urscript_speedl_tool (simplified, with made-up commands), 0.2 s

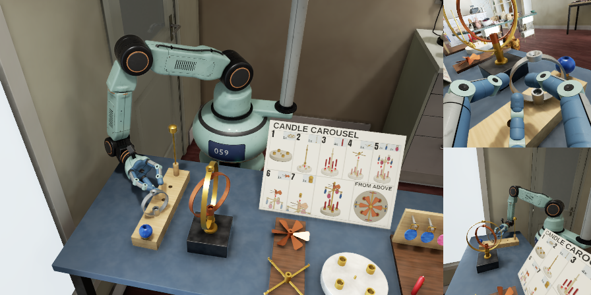R -204 834 889, 64 9 -76, -62 64 -45, 23, tips 0 -20 147, 17 10 146, -16 10 146. Base. Camera 1769, 1 60 80, 100 -1 0

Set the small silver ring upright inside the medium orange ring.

speedl(in_tool([0.001, 0.002, 0.051, 0.00, 0.00, 0.00]), a=5)
rq_move(213)
set_thumb([0.000, 0.000, 0.000])
set_index([0.000, 0.000, 0.000])
set_middle([0.000, 0.000, 0.000])
set_base([0.000, 0.000, 0.00])
